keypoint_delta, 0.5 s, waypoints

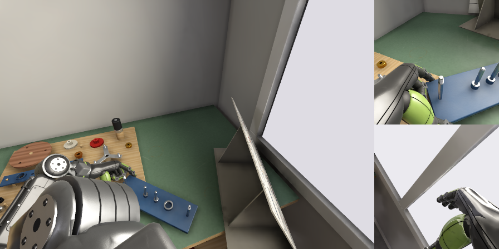R 431 211 -16, 0 100 -1, 66 0 75, 96, tips 15 -12 123, 21 106 124, 4 106 125, -13 107 122, -28 104 102. L -214 553 363, 46 87 -20, -41 1 -91, 57, tips 15 0 125, 13 -97 125, 6 -45 63, -10 -43 56, -22 -41 51. Base. Head 52 38. Camera 594, 0 62 79, 100 0 0

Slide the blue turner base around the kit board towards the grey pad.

R500500500501501501502500500t500500500 L481497461519500524491500504t505454494i506552494m500500500r500501500l500500500 B500500500 E500500
